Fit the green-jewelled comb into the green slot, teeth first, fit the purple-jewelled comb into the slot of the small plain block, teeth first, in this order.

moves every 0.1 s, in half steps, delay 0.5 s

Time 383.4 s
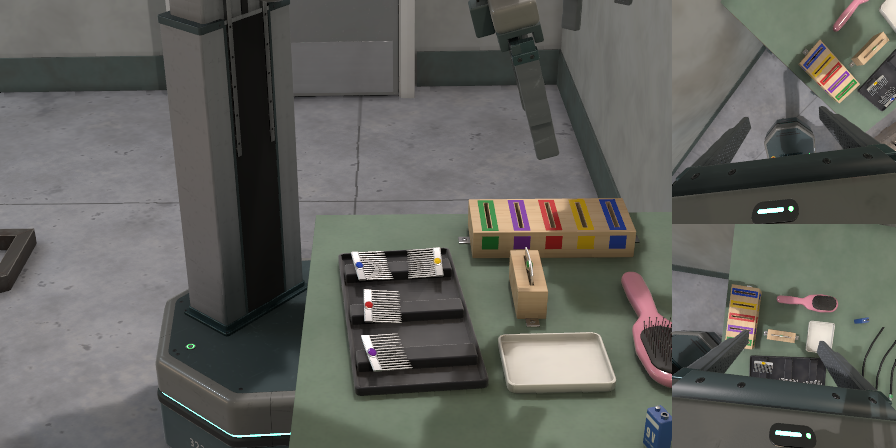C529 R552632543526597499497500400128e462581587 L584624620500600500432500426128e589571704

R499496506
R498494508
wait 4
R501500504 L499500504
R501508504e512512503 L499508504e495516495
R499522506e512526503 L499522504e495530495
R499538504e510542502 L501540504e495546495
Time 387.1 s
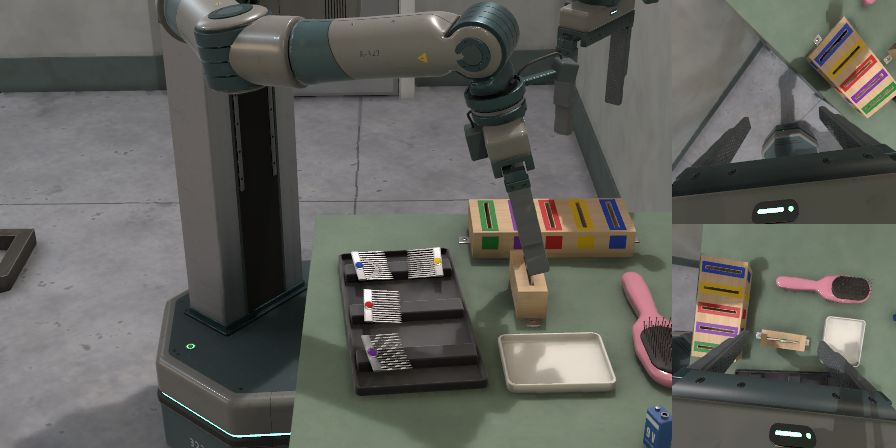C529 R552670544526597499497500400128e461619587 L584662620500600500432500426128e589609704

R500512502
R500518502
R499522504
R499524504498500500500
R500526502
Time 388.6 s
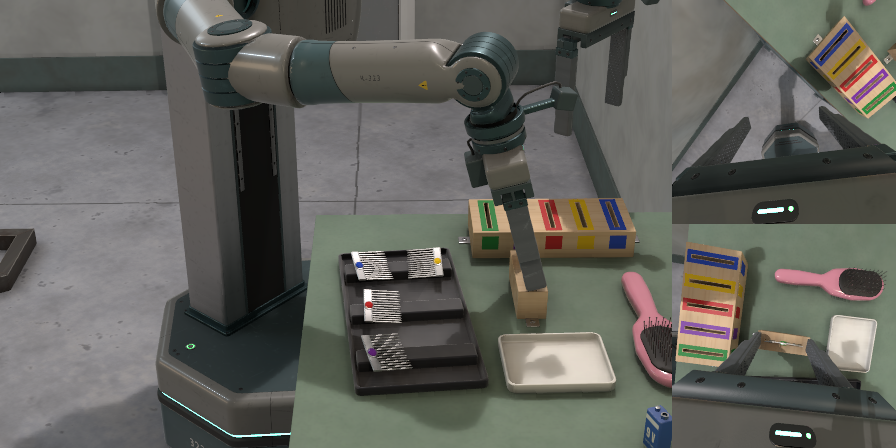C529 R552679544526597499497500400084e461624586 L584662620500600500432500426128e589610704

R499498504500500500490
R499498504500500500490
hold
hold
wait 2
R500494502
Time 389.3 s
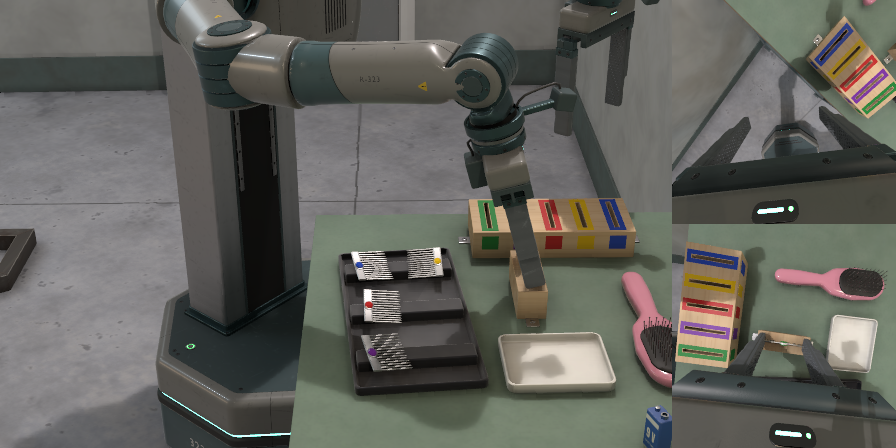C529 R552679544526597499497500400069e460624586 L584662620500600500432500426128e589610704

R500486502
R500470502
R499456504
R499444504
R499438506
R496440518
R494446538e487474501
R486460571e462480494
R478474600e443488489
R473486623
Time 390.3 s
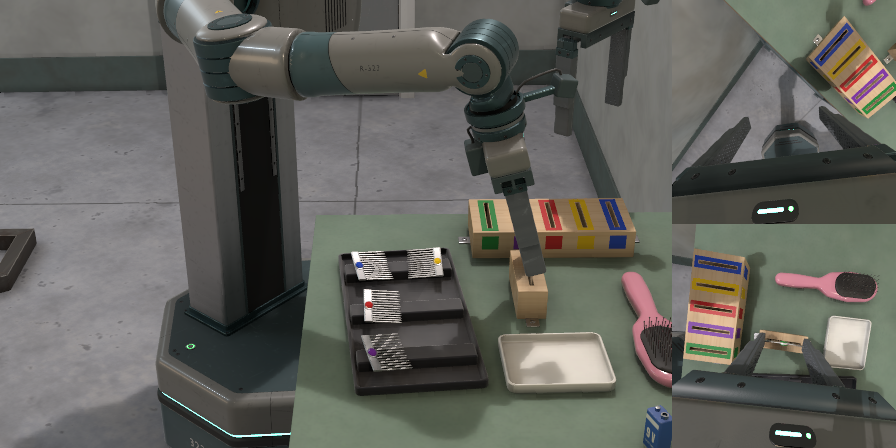C529 R552672544526597499497500400069e461620587 L584662620500600500432500426128e589610704

R470492635502500500500
R471496633
R473498623
R479504594
R486510562
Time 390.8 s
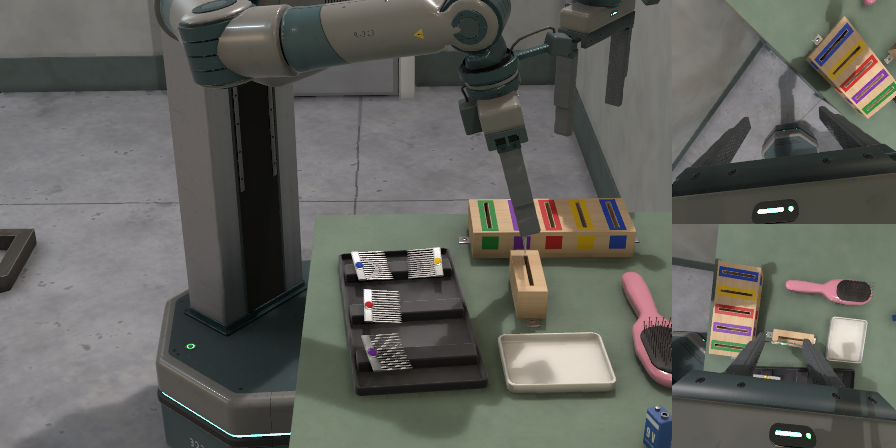C529 R550664555526596498496499400069e452616585 L584662620500600500432500426128e589610704

R495522534
R498528516e502510498
R500528508
R499520504
R499510504
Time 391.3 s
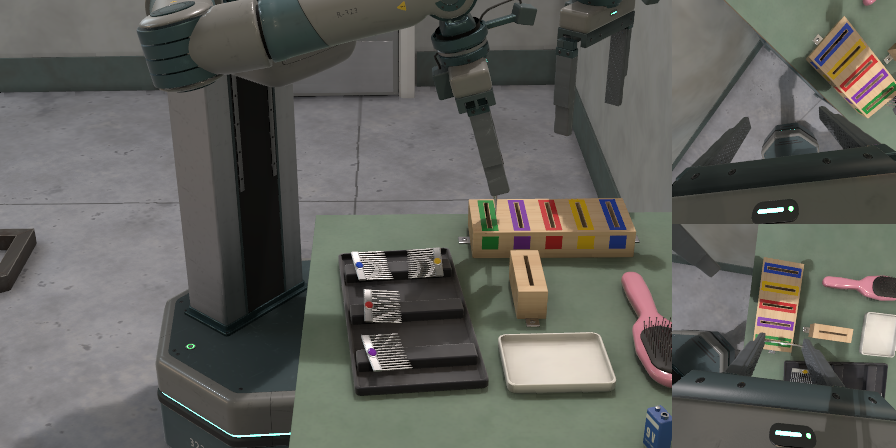C529 R544664578526596498496499400069e443617584 L584662620500600500432500426128e589610704

hold
hold
hold
R500498502
hold
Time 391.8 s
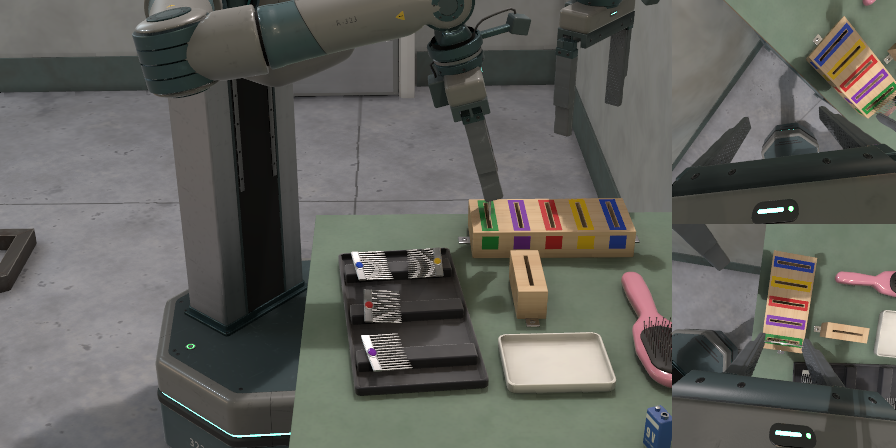C529 R544669581526597499496500400069e443618584 L584662620500600500432500426128e589610704

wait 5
R500500502
R502504500
R502508500
R502510502
R499510504
R499508504
hold
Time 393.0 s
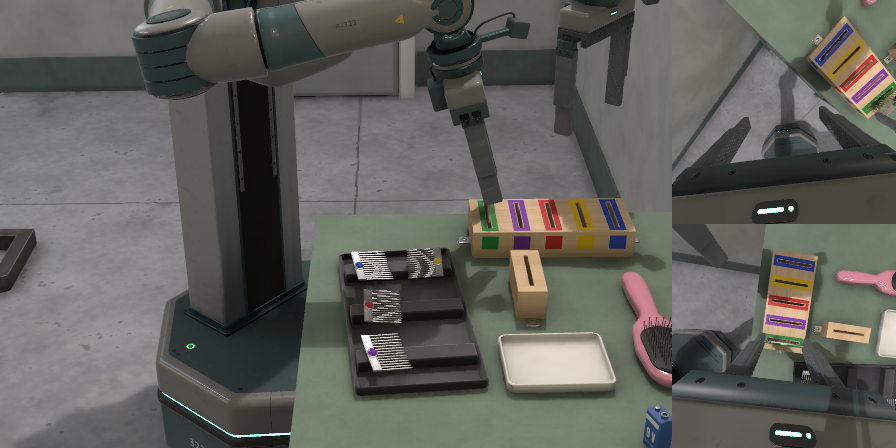C529 R544670581526597499496500400069e442619584 L584662620500600500432500426128e589610704

hold
hold
hold
R500502502
R500506502
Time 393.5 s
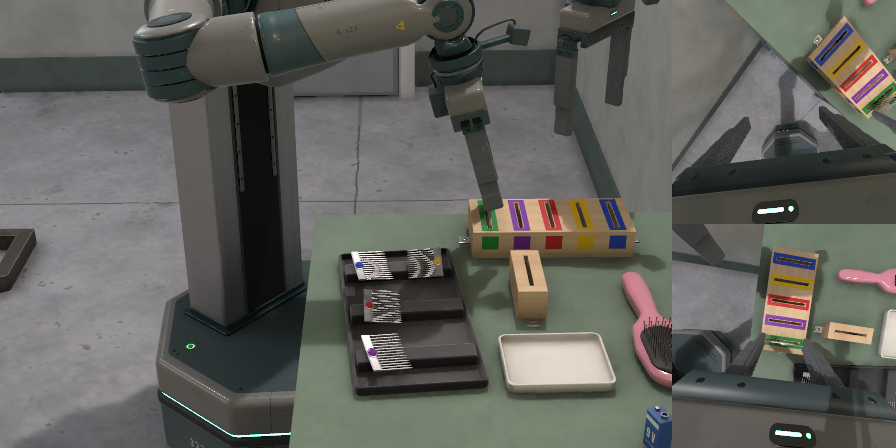C529 R544672580526597499496500400069e442620584 L584662620500600500432500426128e589610704

R500514502
R500522502
R500526502
R500528502
R500522502
R500516502
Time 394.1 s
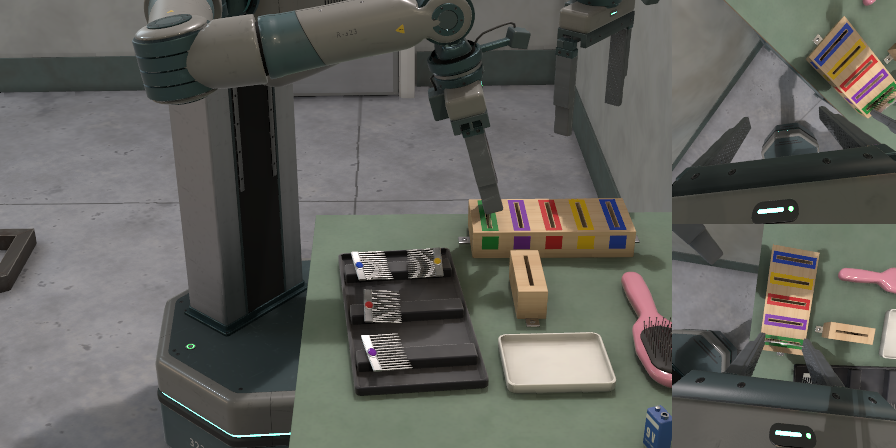C529 R544673580526597499496500400069e442621583 L584662620500600500432500426128e589610704

hold
hold
hold
R500500502498500500515
hold
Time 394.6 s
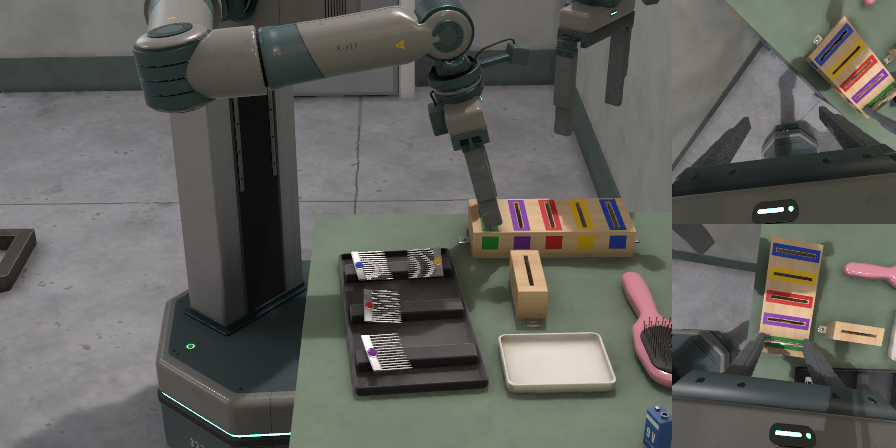C529 R544678580526597499496500400069e442623583 L584662620500600500432500426128e589610704

hold
hold
R501498504
R501490504
R501476504500502500500
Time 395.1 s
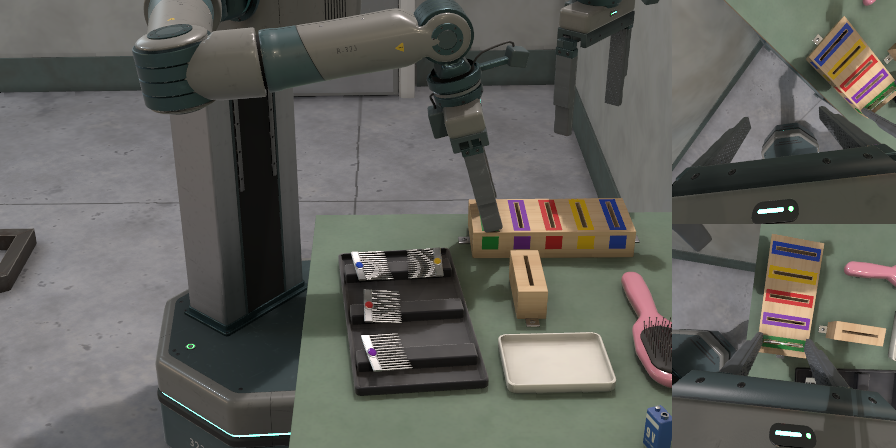C529 R544679580526596499496500400084e442624583 L584662620500600500432500426128e589610704

R500452502500504500500
R495432497502508498500
R485430482507522495500e489472502
R475438466514540491500e471482500
R463462447523560487500e447498498
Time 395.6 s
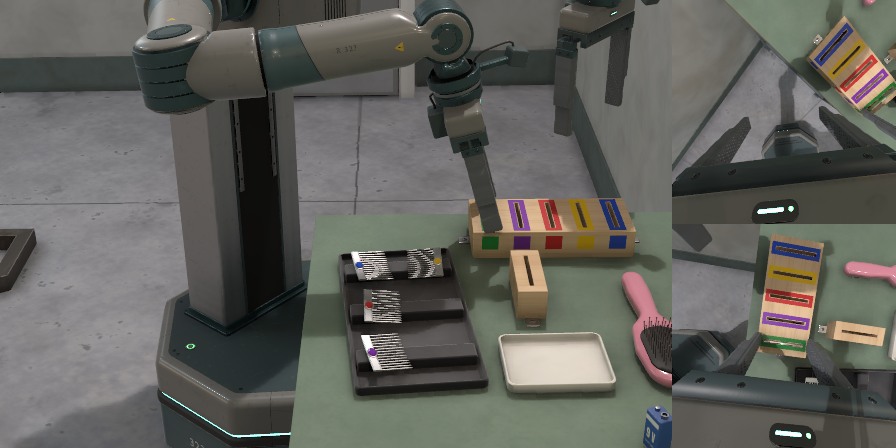C529 R544678580526596499496500400084e442623583 L584663620500600500432500426128e589610704

R456480433528574484500e437508498
R451492426533582483500
R450496421537584482500
R447498423539584482500
R448498421541584482500
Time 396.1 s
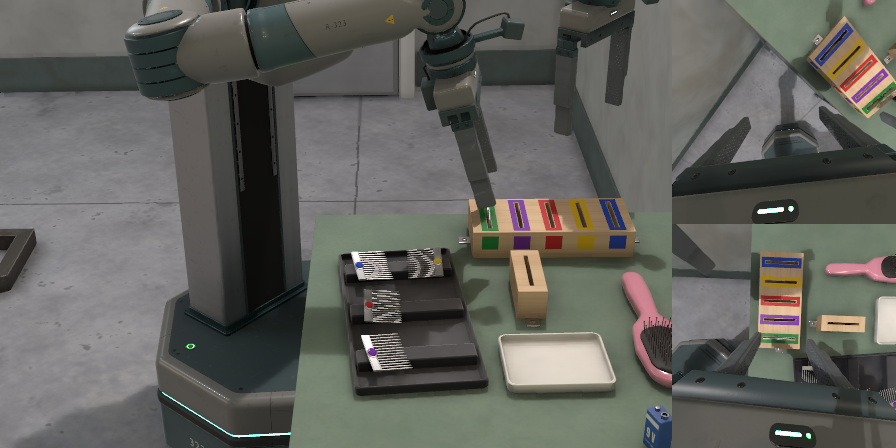C529 R541666576530595500477507403084e438619583 L584662620500600500432500426128e589610704

R447498423545582483500
R448500421547582484500
R448498421549580484500e456514507
R448500421550580487500
R448498421552578487500
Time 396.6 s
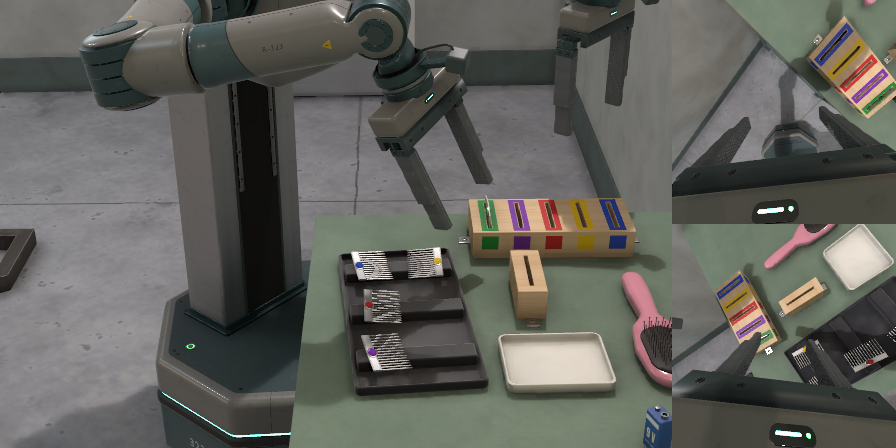C529 R531666559542591503431534437084e423623583 L584662620500600500432500426128e589610704

R447498423554576487500
R447498423556574488500
R447500423558572488500
R448498421560572489500
R448500421560570489500
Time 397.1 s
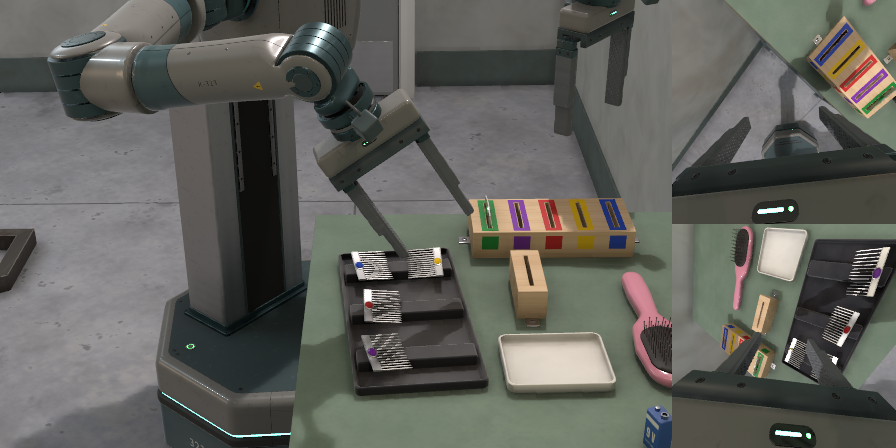C529 R521666544553585506416553492084e415626584 L584662620500600500432500426128e589610704

R449500423564568490500
R449504423564566490500
R451514426566564490500
R452528430563558492500
R461542444553546493500
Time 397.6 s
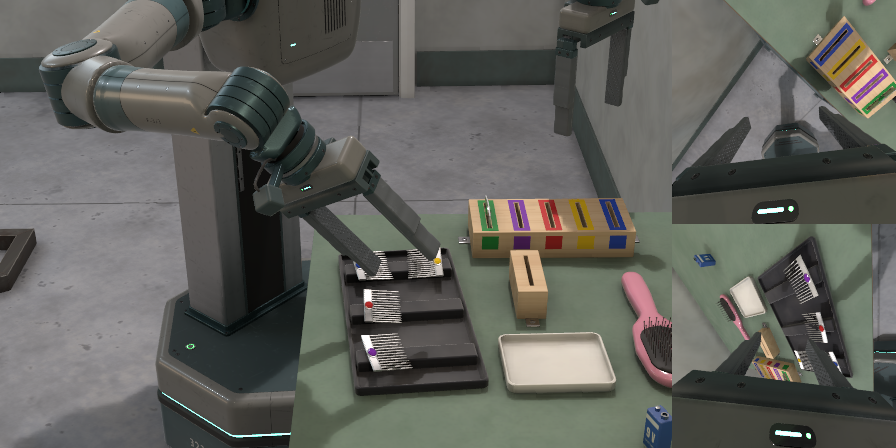C529 R510666526565576510436547561084e412629585 L584662620500600500432500426128e589610704

R472548459538534496500
R486544480521520498500
R493532494
hold
R499506506
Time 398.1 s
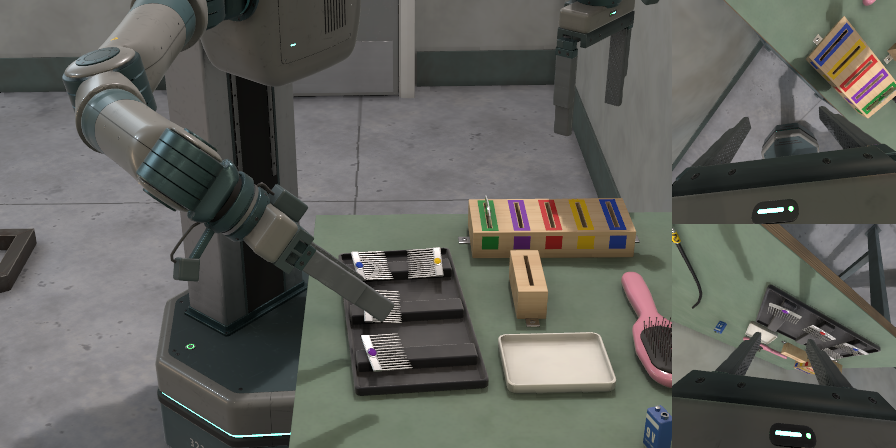C529 R500670510574566513473512595084e423632583 L584662620500600500432500426128e589610705

hold
R501498506
hold
hold
hold
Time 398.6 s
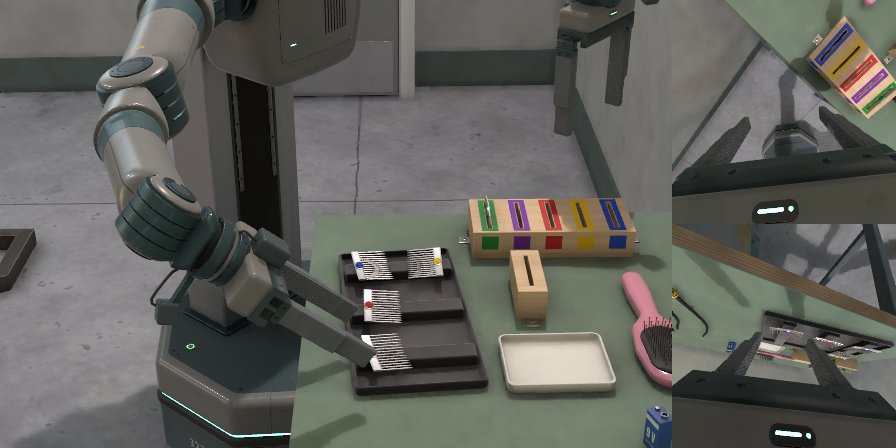C529 R498677507576564512481503598084e430634583 L584662620500600500432500426128e589610705

hold
R501498506
R502500509
R504506509
R506512510
R510516510502500500500
R513520513
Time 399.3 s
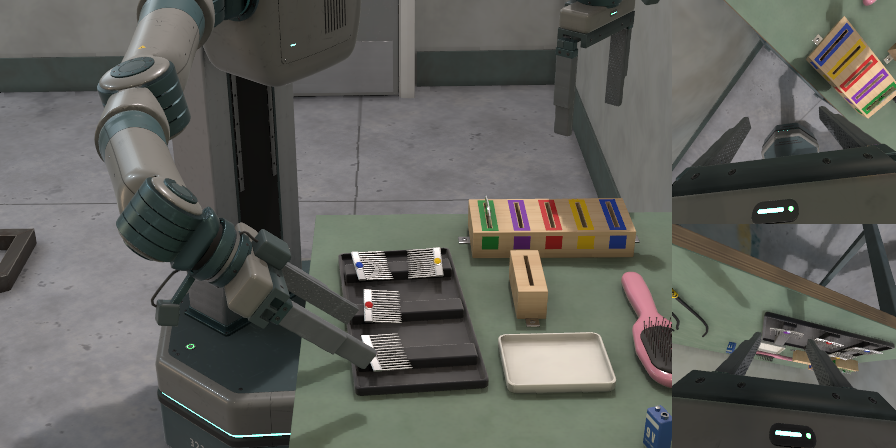C529 R498677507575565512481504598084e430634583 L584662620500600500432500426128e589610705

R513520513
R512518513502502500500
R508512510
R504508509
hold
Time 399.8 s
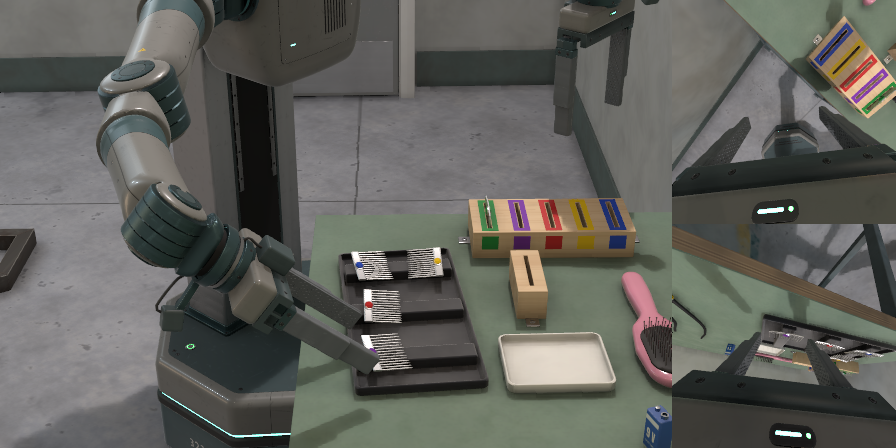C529 R500680507575565513481503598084e431636583 L584662620500600500432500426128e589610705

hold
hold
R499496506500500500460
R499496506500500500460
R501496506498500500460
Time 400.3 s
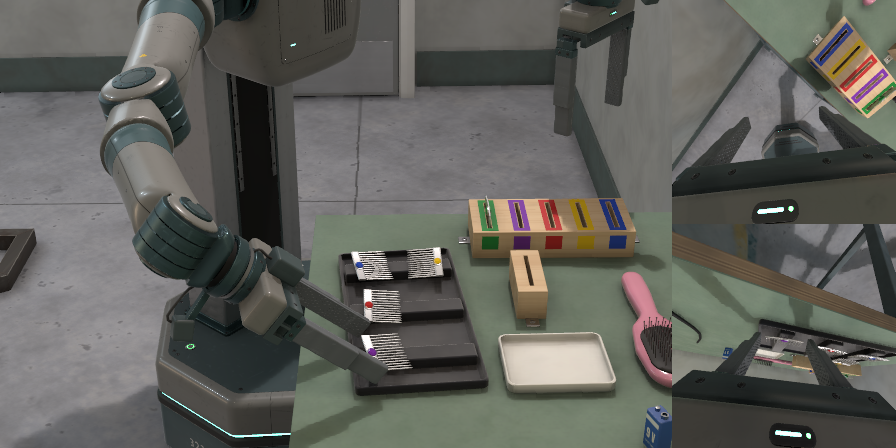C529 R502684508575565513482502598084e430638583 L584662620500600500432500426128e589610705

R501496506498500500490
R498496508500500500490
R498496508500500500490
hold
hold
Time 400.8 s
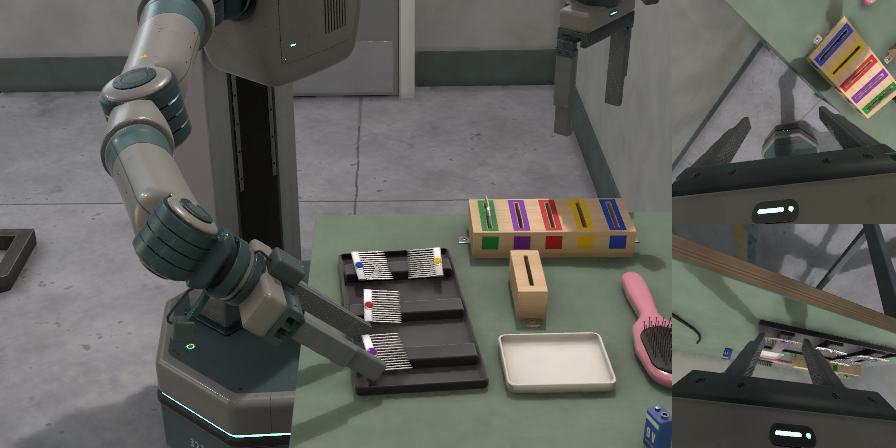C529 R502684508575565513482502598069e430638583 L584662620500600500432500426128e589610705

hold
hold
hold
hold
hold
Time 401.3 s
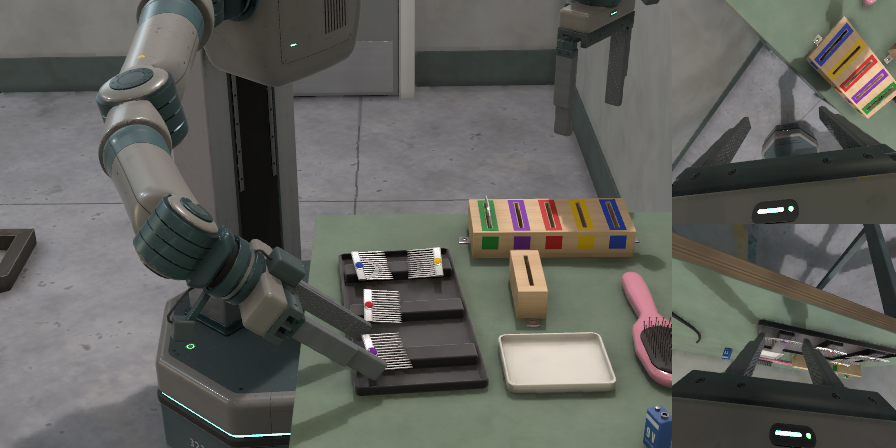C529 R502684508575565513482502598069e429638583 L584662620500600500432500426128e589610705

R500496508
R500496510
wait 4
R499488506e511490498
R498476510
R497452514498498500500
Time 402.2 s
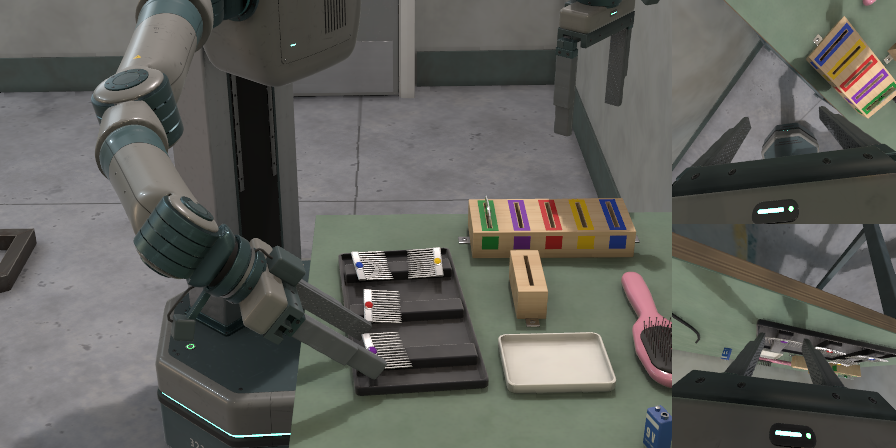C529 R502684509575565513482502598069e427638583 L584662620500600500432500426128e589610705

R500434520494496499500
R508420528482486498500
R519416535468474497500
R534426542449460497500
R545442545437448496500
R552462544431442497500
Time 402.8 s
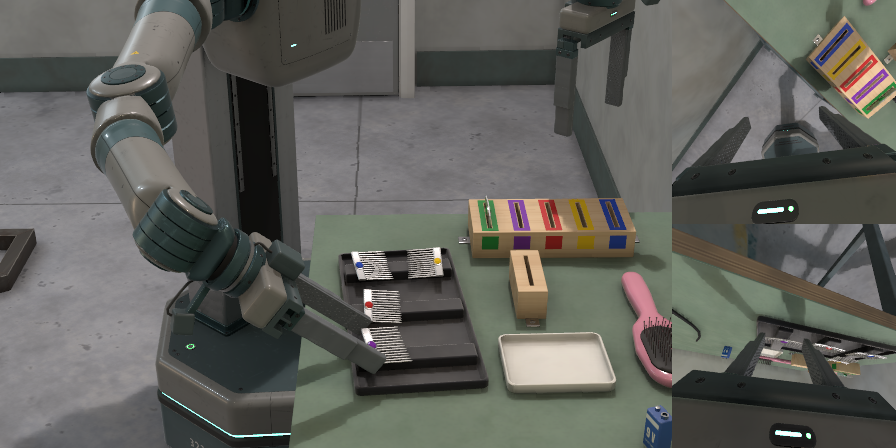C529 R501681509575565513482502598069e425636583 L584663620500600500432500426128e589610705

R554478541429438498500e506490501
R557488539429436498500
R557492539429436498500
R557492539431436499500
R555494539431436499500
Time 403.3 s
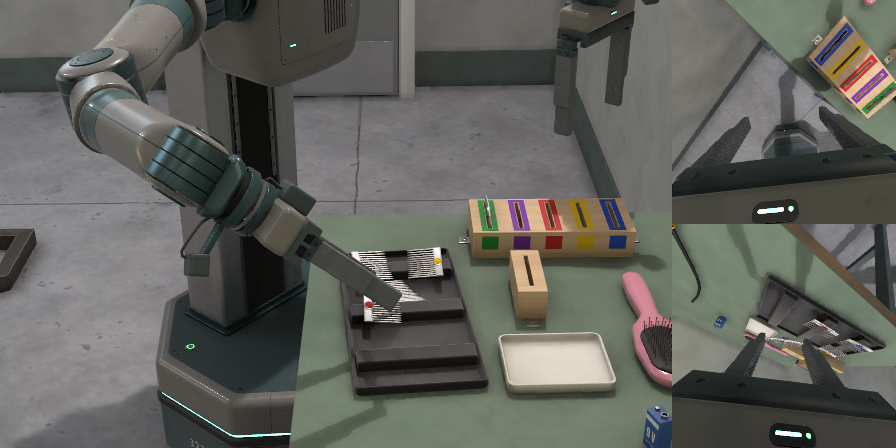C529 R506667516574567511463526589069e417631584 L584662620500600500432500426128e589610705

R555494539430434501500
R555494539430434501500
R557492539432432501500
R557492539432432503500e536494496
R557492539432432503500e538492494
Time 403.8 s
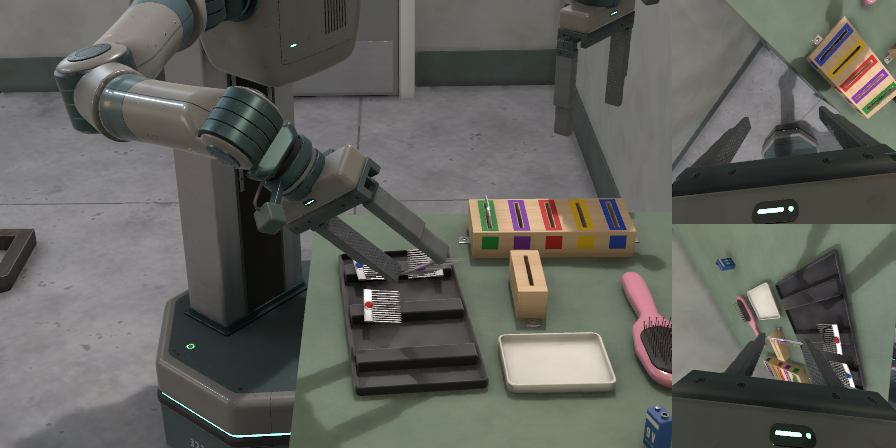C529 R517664523571570509434562542069e417630584 L584662620500600500432500426128e589610704

R557492539434432504500e535492498
R557494539434430504500e540494497
R557494537436430504500
R555494537436428504500
R557494539437428507500
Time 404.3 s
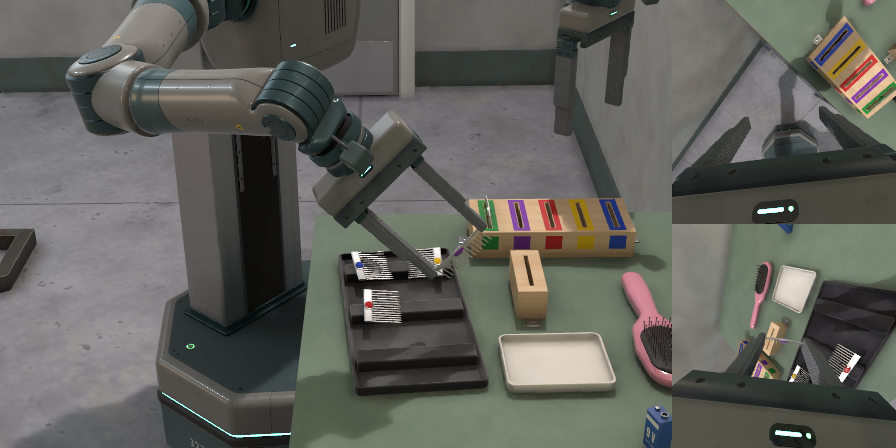C529 R530663531566575505430564469069e422629583 L584662620500600500432500426128e589610704

R553494536439430507500
R551494536443434508500
R541500529454446506500
R530506523469462503500
R515518514481478502500
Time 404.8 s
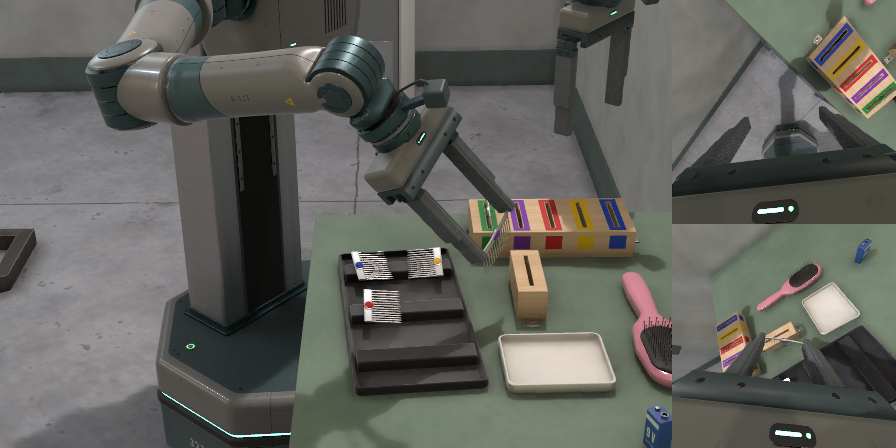C529 R540663538563578502455539420069e428628583 L584662620500600500432500426128e589610704

R508526508
R501528504
R500522502
hold
hold
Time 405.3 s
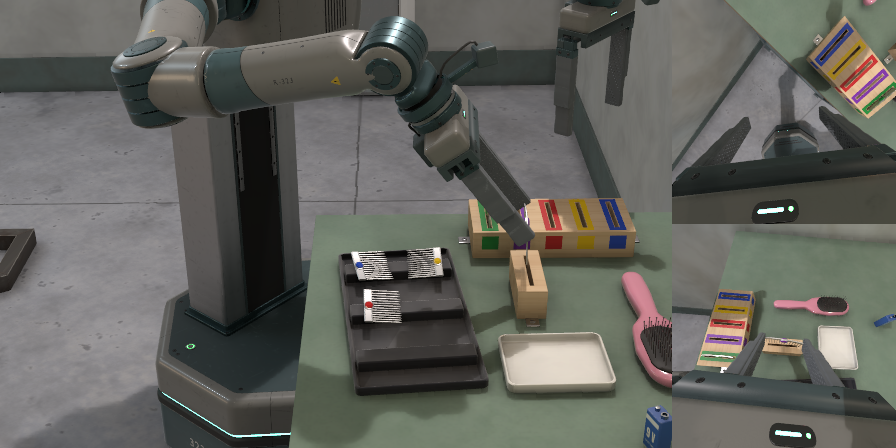C529 R550663544559581499495503400069e436628583 L584662620500600500432500426128e589610704

hold
R501498504
hold
hold
hold
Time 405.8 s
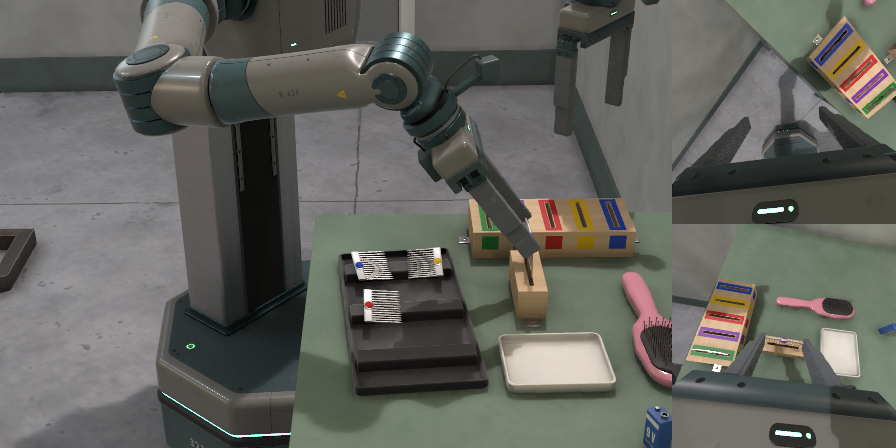C529 R551668544559581499498500400069e436630583 L584662620500600500432500426128e589610704

hold
R500496500
hold
hold
R500498502
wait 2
R500502502
R500506502e506500499 Le495506495
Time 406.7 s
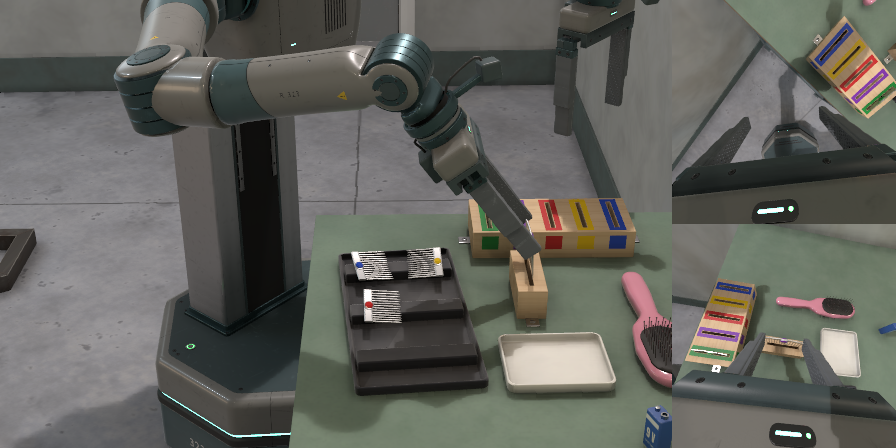C529 R551668544559581499498500400069e436630583 L584662620500600500432500426128e589610704

R500510502e506504499
R500510502e506500501
R500508502e506506499
R499508504e506506499
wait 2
R500498502
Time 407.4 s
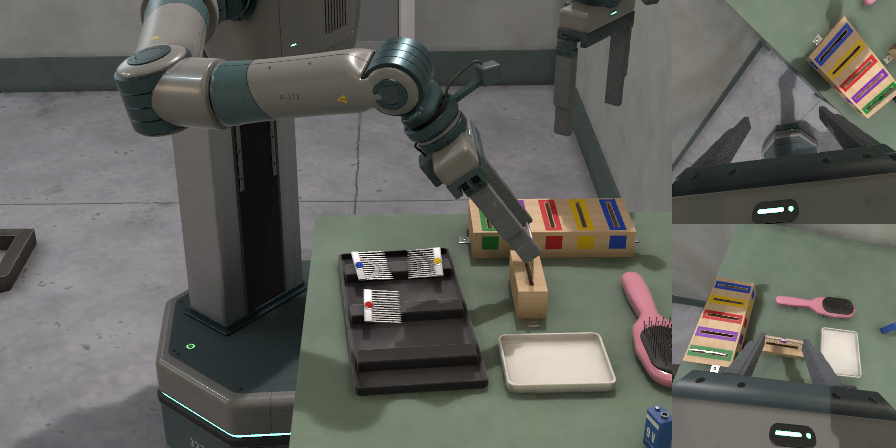C529 R551670544559581499498500400069e436631583 L584662620500600500432500426128e589610704

hold
hold
R500502502
R500506502
R499514504
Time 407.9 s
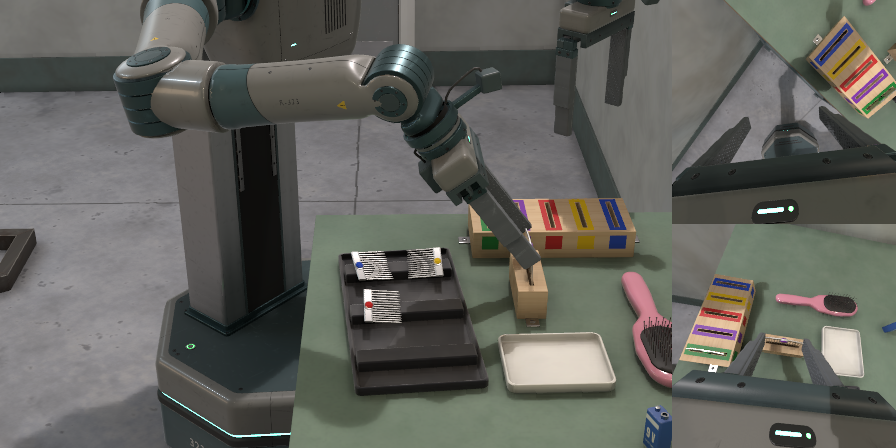C529 R551671544559581499498500400069e436631583 L584662620500600500432500426128e589610704

R499520504
R499526504
R500526502
R500522502
R500514502
R499508504
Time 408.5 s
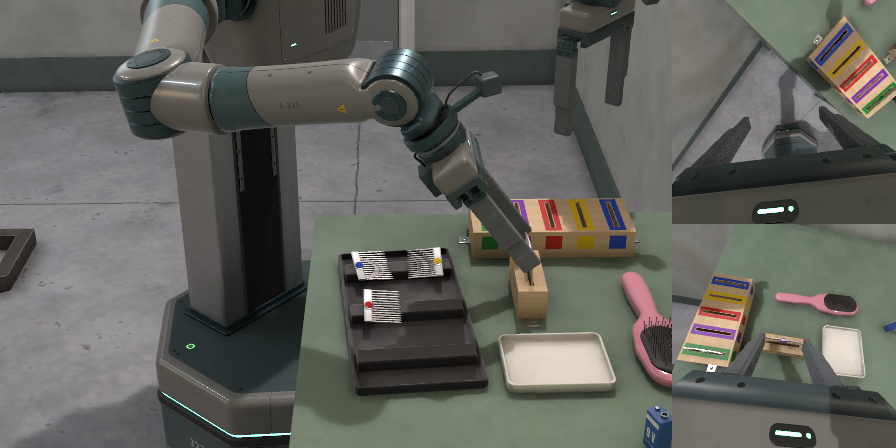C529 R551673544559581499498500400069e435632583 L584662620500600500432500426128e589610704

hold
hold
hold
hold
R500500502500498500515
